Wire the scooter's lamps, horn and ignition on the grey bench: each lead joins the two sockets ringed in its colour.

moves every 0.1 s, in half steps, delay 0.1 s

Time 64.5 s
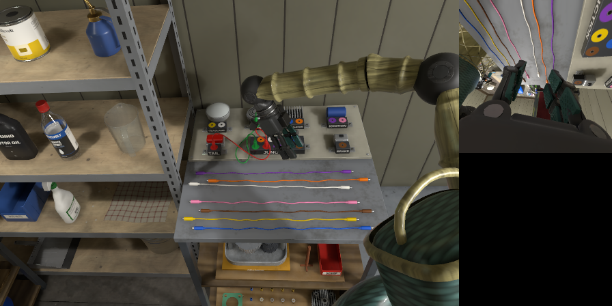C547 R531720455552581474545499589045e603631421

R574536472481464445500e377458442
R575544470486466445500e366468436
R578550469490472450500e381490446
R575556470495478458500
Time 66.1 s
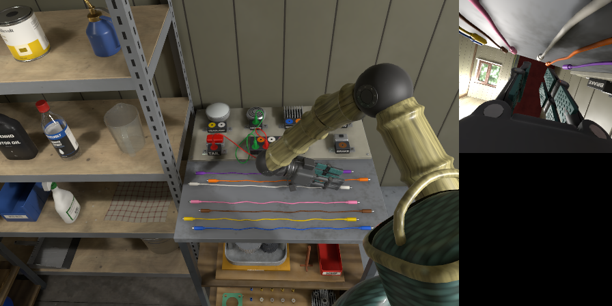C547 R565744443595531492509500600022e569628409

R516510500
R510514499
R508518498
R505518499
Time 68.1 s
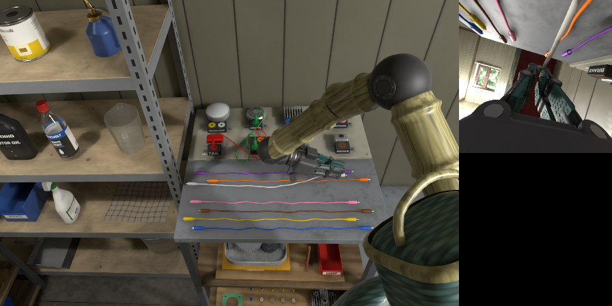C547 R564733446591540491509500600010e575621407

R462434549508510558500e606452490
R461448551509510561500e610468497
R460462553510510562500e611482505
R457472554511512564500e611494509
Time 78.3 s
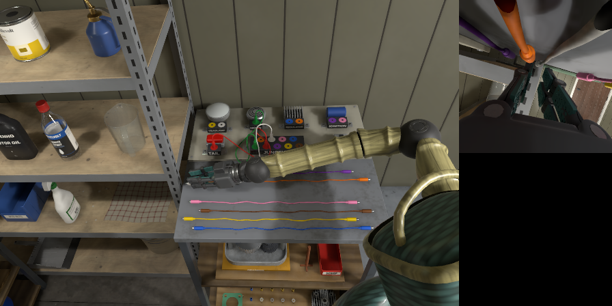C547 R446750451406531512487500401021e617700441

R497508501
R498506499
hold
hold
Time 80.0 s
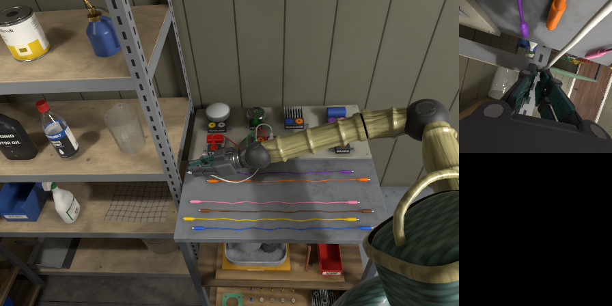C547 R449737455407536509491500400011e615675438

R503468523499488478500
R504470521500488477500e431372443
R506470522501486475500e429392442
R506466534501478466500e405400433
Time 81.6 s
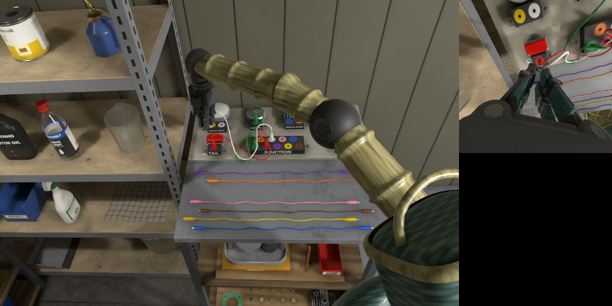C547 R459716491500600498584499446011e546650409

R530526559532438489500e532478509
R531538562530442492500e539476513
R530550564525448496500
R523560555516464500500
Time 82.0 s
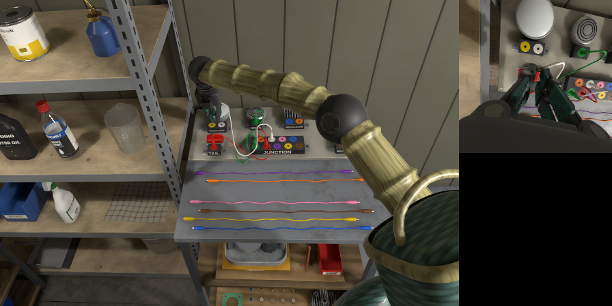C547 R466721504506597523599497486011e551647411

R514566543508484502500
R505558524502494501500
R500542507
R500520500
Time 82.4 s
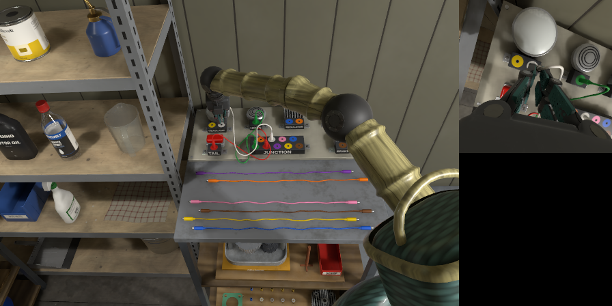C547 R469733514502595531600498502011e554652415

hold
R500502500
hold
hold
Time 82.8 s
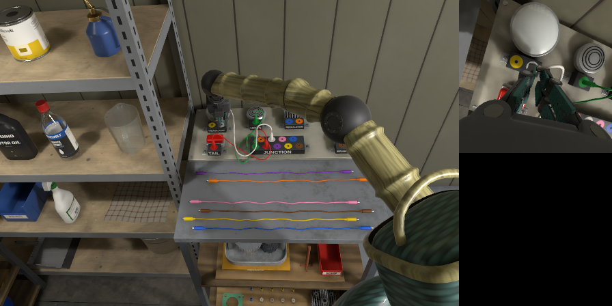C547 R470736514501595531600498502011e554653416

hold
R498500499
R495502497
R490504497
R490506497
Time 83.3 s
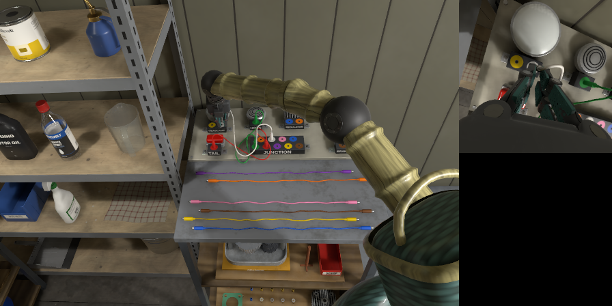C547 R469736514501595531600498502011e554653416

R493506496
R498506499
R500508500
R500512500
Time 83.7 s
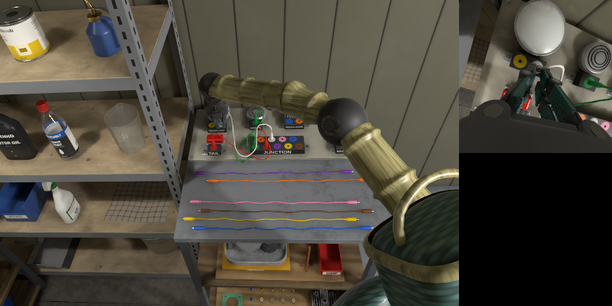C547 R468738513501595531600498502011e553655416

R500512500
R500512500
R500514500
R500518500
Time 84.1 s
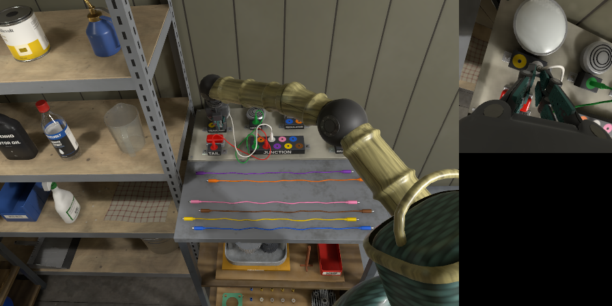C547 R468739513501595531600498502011e552655416

R500520500
R500524500
R499528502
R499528502
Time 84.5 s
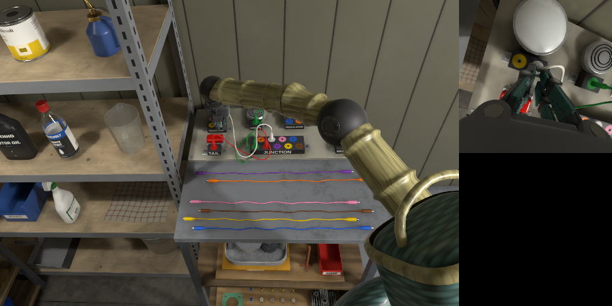C547 R468740513501595532600498502011e552655416

R500528500
R501532498497498498500
R501536498
R499504502496500500500
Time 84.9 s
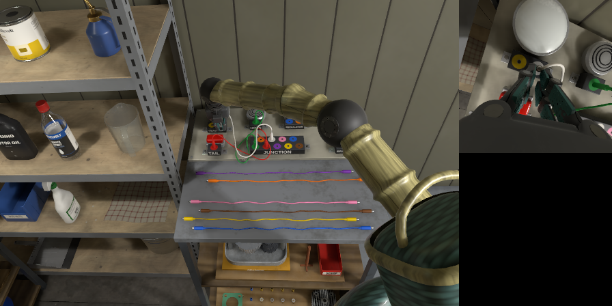C547 R468741513501594533600498503011e552655416

hold
hold
R500504500
hold
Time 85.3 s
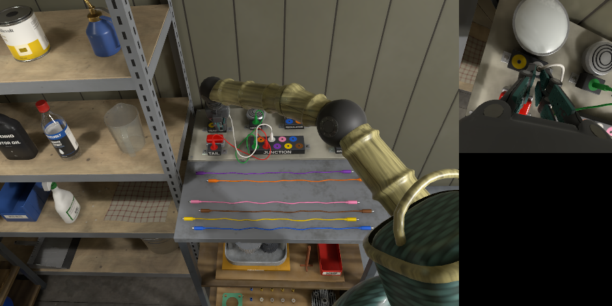C547 R468741514501595532600498503011e552656416

hold
R501502498498500499500
hold
R501500498
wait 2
R501500498500500500510
R501496498500500500512
R503476490
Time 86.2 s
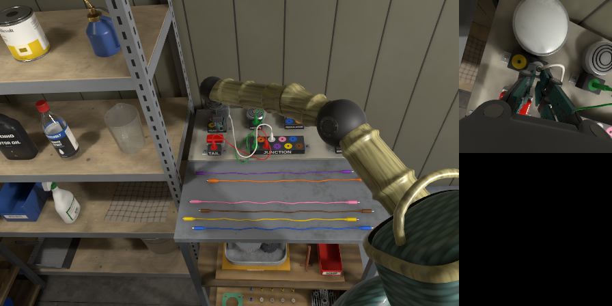C547 R468741514501595532600498503011e552655416

R507452481500500500507
R524430459500498500500
R543424435496494500505e561388475
R565428417489482498500e592386482
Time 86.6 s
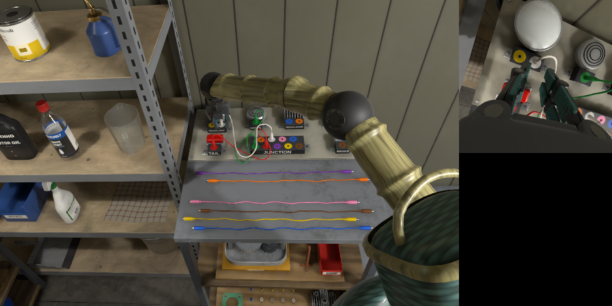C547 R470733509501595532600498503029e556645413

R579444409482470499506
R585460411474460497500
R585470413470454492505
R583480417468452488500e606482518
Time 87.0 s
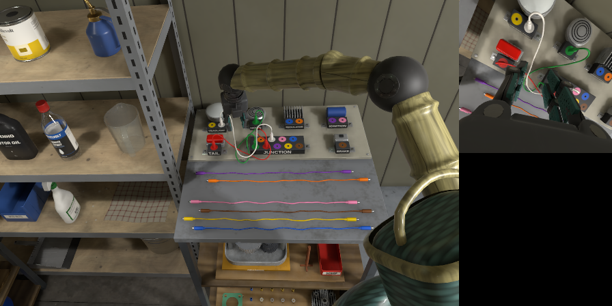C547 R486720490497598521597498523040e578622410

R582486418466452487500e593496520
R583492421464452482500e571504518
R583496421463452476500e547506514
R578502423464452470500e527508509
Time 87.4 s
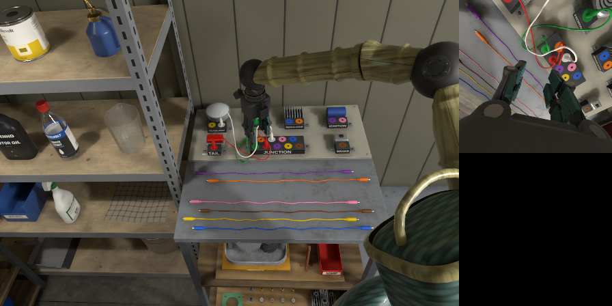C547 R505716473504600498582498557045e598619412

R577504424466454466500e510506506
R574508425467456462500e495504501
R572512424469458458500e480500498
R570518423471460455500e468498495
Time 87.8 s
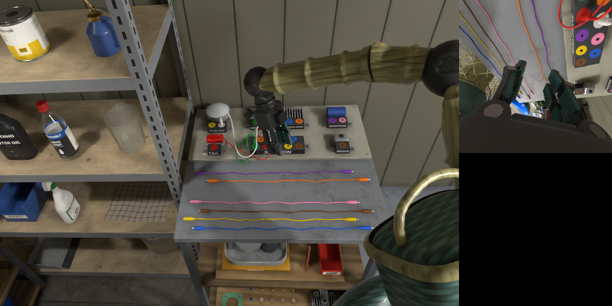C547 R522717456531593480558498582045e602619413

R569520422475462451500e458498492
R567526421479464448500e445494484
R565530420482466448500e416480462
R566536418485470447500e408482460
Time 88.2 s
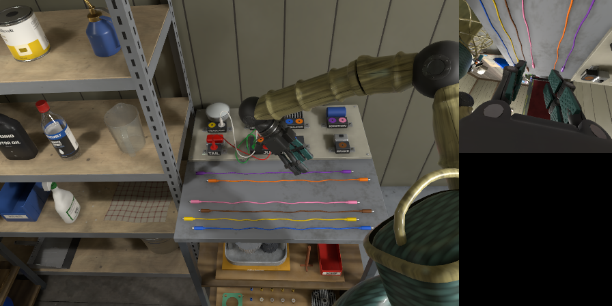C547 R537721439566572479532499595045e595618411

R567544417487472446500e417500475
R571554421491476453500e430516489
R570560428494482462500e439526497
R560560438497490477500e462526506
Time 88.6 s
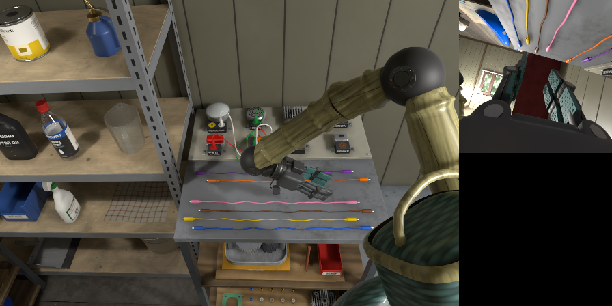C547 R553730422591541490511500599045e578617404

R547556456e485526514
R532546477499500497500e495522516
R518532490
R505518496
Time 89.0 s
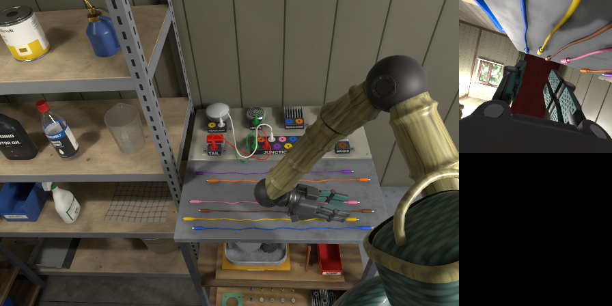C547 R564742412595531494506500600045e572622406

hold
R500500500
hold
R501500498500500500477
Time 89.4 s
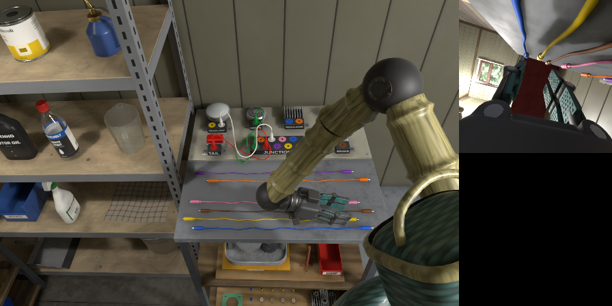C547 R564744411595531494506500600045e572623407

R508504498
R514508499
R516510500
R514510499501498503500
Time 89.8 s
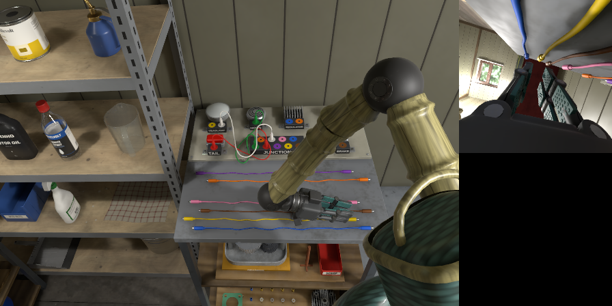C547 R566745411595531494506500600022e572623408

R510514499
R507518500500500500500
R504518500
R503512499
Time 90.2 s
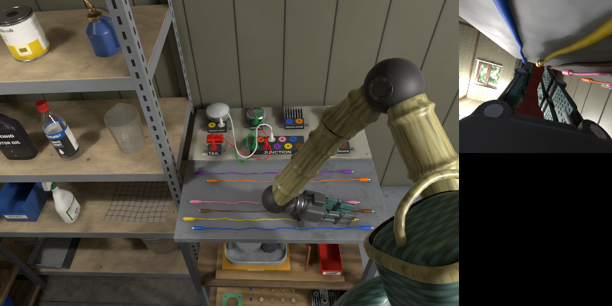C547 R569748411595531495506500600022e573625409

R501506498e504510509
R501504498e505506507
hold
R500502500500500500478
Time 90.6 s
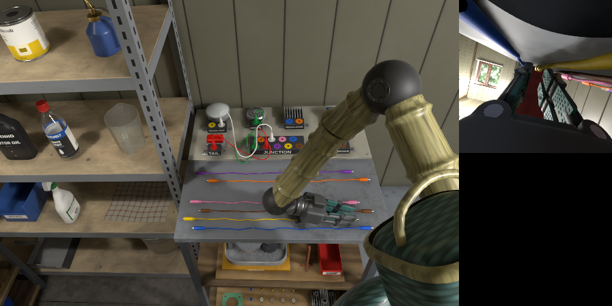C547 R569750411595531494506500600022e573626410

hold
hold
hold
hold
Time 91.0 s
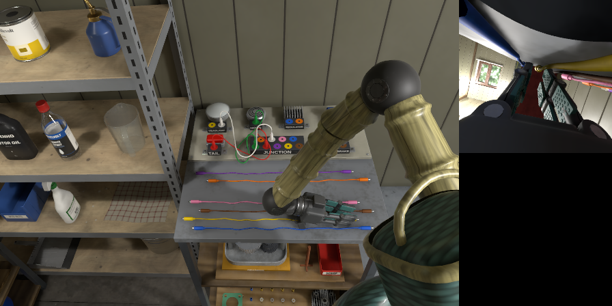C547 R569750411595531494506500600022e572626410

hold
hold
hold
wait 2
R496478500
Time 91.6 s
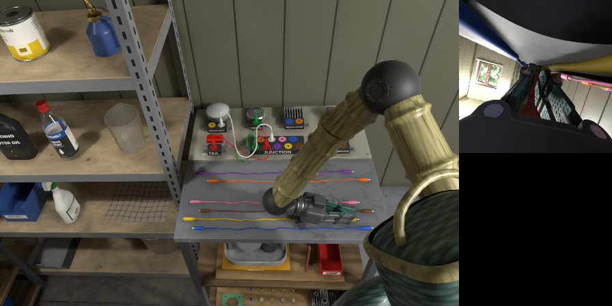C547 R569750411595531495506500600010e572627410

R490450506501500503500
R481420521501498510500e543440470
R473404538501496522500e573426466
R470406555500490539500e607424468
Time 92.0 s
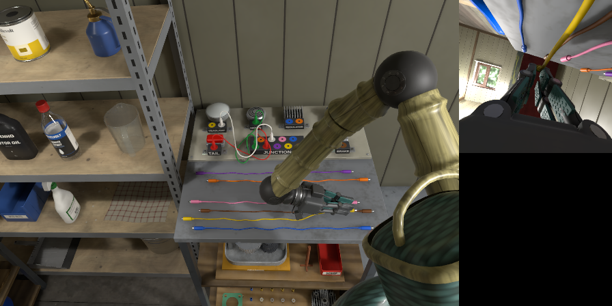C547 R566738414593536496505500600010e577619406

R472418564501486554500e635434475
R472434572500484560500e650458488
R472450579498480563500e658482500
R472464583495478564500e656508510
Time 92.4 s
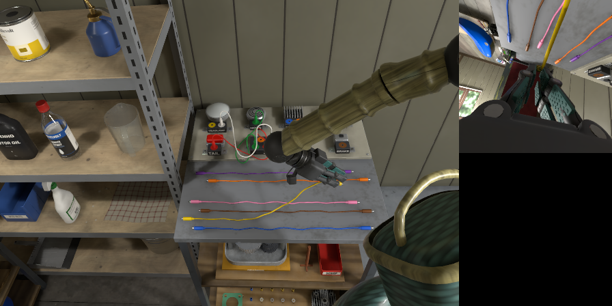C547 R559721429571570504494500600010e605605401

R473472586492476565500e651530519
R470484591489474563500e641554529
R467492596487472562500e627576540
R463502599485470558500e606592548
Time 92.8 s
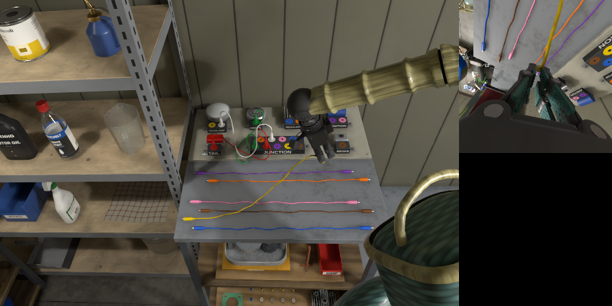C547 R552715448530595507476501597010e636611405

R462508601482468554500e580602554
R460518604480466551500e551612560
R456528606480466546500e521616563
R456542604481470537500e490614564
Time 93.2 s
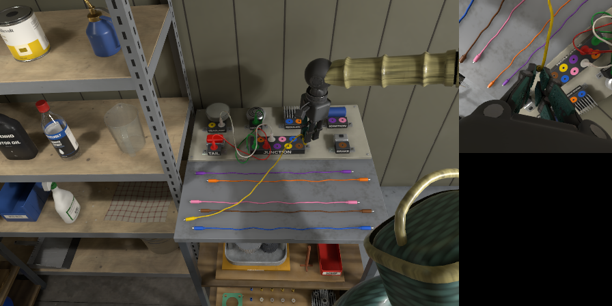C547 R544717470491599494452501588010e653632416

R455554597484474528500e465606560
R463564576490484517500e456584548
R472570551e463558532
R485556526
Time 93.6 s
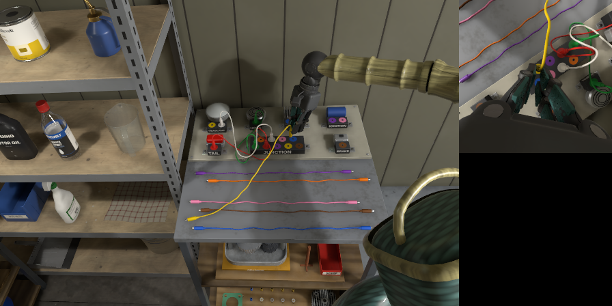C547 R535728489476595480439501579010e647654429

R492540509
R496524500
hold
hold
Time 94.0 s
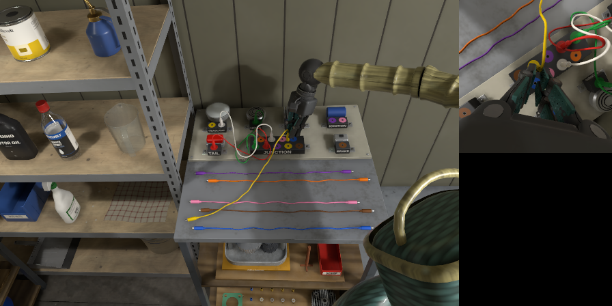C547 R534735491476595481439500579010e644658431

hold
R500500500
hold
hold
hold
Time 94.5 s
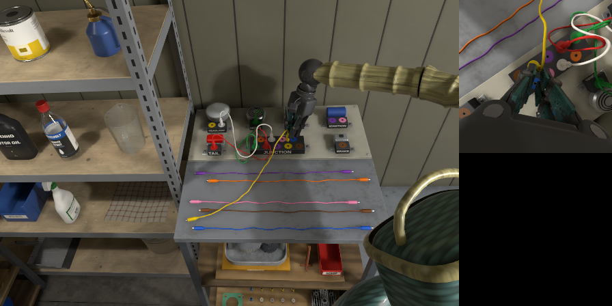C547 R534735491476595481439500579010e644658431

R499502497
R501506494
R502508492
R501506494
R500506496
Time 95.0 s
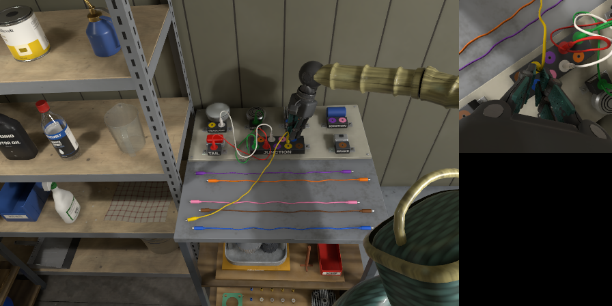C547 R534737490476595481439500579010e644659431

R502506497
R501508498
R501510498
R498512499
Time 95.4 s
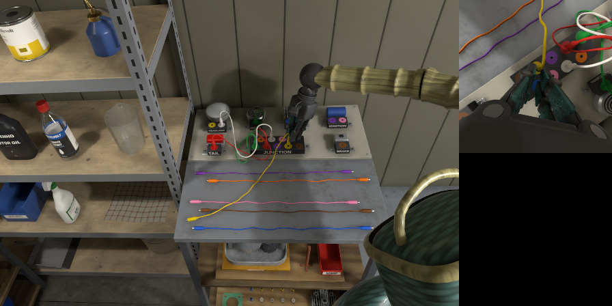C547 R535738489476595481439500580010e645659431

R498510499
R498512499
R498516499
R498518499
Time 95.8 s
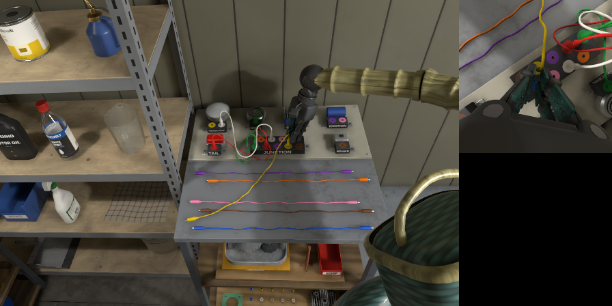C547 R535740489475595481439500579010e645660431

R498522499
R498526499
R498528499
R499502502500500500500
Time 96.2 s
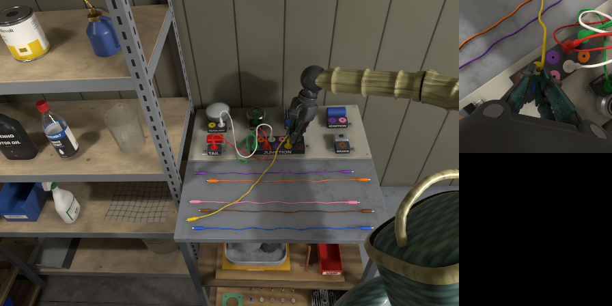C547 R535740489474595481439500580010e645660432

R497498501
R498496499501500498500
hold
hold
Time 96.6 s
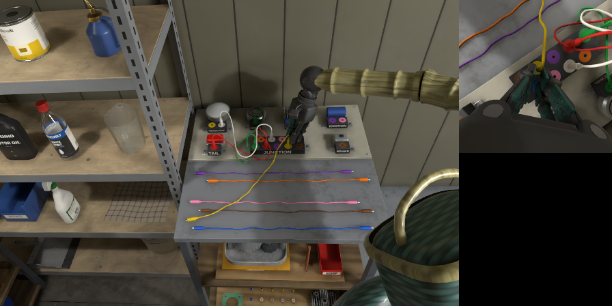C547 R535741489475595481439500579010e645660431

hold
R497494498500498500500
R497490498
hold
hold
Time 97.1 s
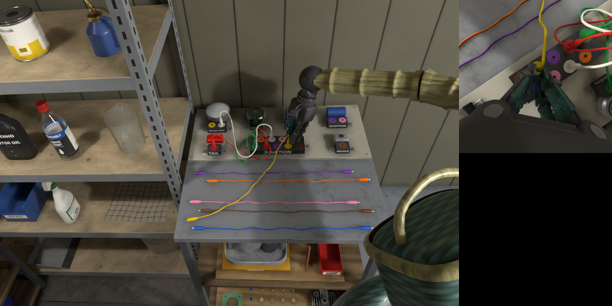C547 R535741489476595481439501579010e644659431

R498490499503500499500
R497490498508500491500
R497494498509502489500
R498500499
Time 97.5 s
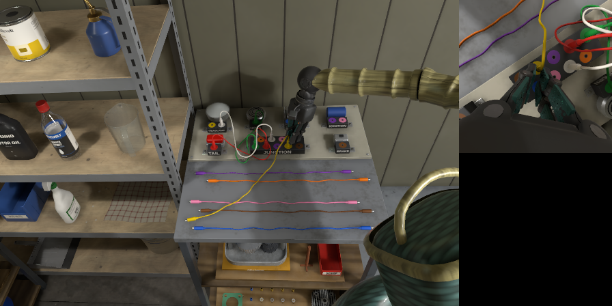C547 R534741489480597484439500579010e642657431

R500506500500500500500
R500512500
R500516500
R500520500
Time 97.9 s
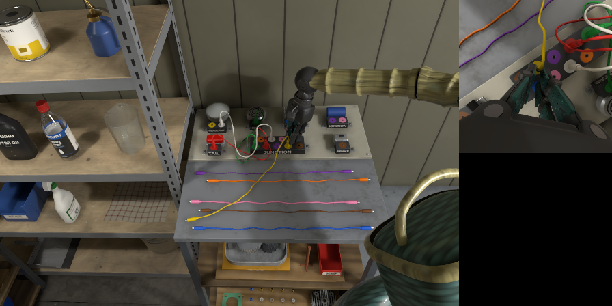C547 R534740489482597486439500579010e641656431

R500526500
R500530500
R499502502500500500500
R500502500501500498500
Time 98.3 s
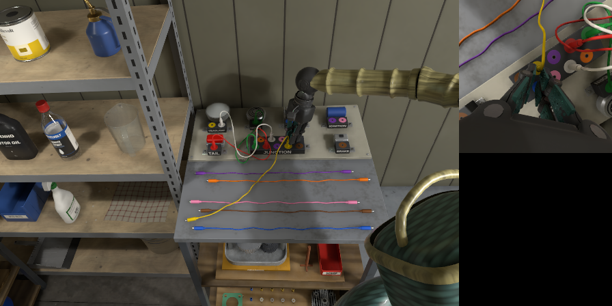C547 R534741489481597485439500579010e642656431

hold
hold
hold
hold
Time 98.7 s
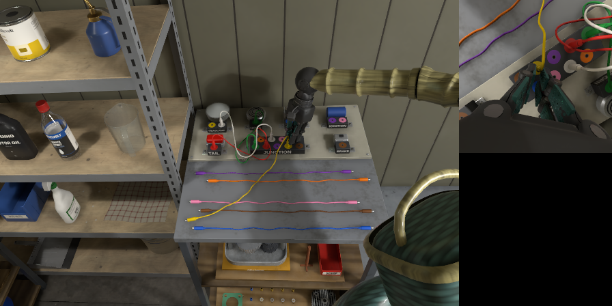C547 R534741489481597486439500579010e642656431

R500500500501500498500
hold
R500498500
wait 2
R500498500500500500510
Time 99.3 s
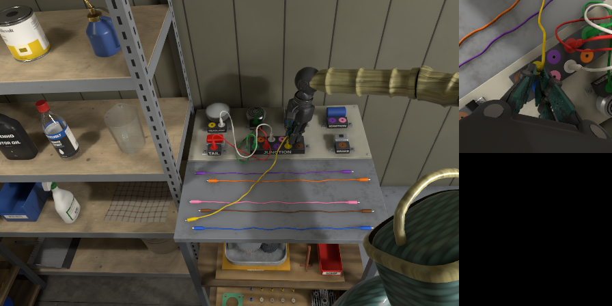C547 R534741489482597486439500579010e641655431

R500494500500500500512
R500474500
R498450496500502500506
R484428479501510498500e499460486
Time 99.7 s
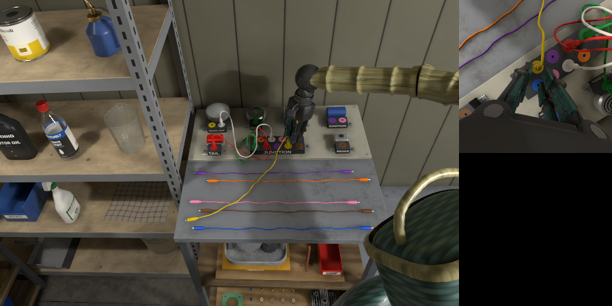C547 R534737489482597486439500579026e641654430

R469418461502520497505e494444478
R464432451504540493500e482428471
R463456448504558489506e472418465
R462474446504568486500e454416464
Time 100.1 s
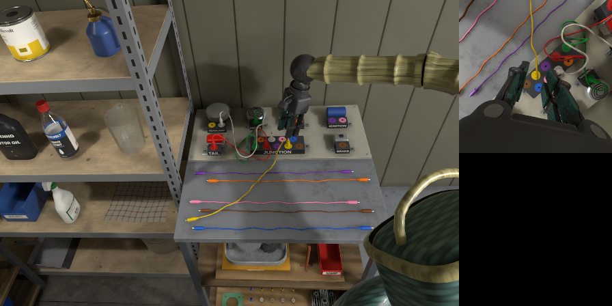C547 R528722481483598492459500591037e640642425

R461480447503572483505e439418462
R460484449499572481500
R459486451497572482500
R458490452494570483500
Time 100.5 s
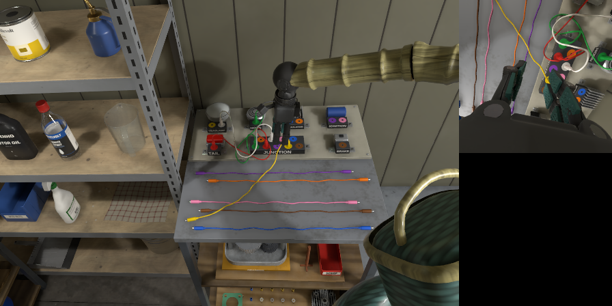C547 R520718469494600500512500599046e627624417

R457492454492570482500e412460472
R455494458490568482500e412476476
R453498458487570483500e413486479
R450498459484570484500e419496485
